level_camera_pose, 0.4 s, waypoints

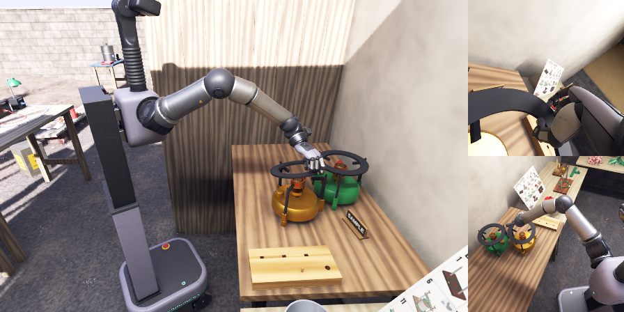R 274 478 747, 16 97 -20, 45 -25 -86, 12, tips 13 23 92, 14 57 92, 5 38 53, -8 37 47. Base. Camera 697, 0 48 88, 100 1 0
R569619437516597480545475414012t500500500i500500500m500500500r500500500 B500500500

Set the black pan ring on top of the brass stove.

R569625436511599490546486412000t503524480i506471481
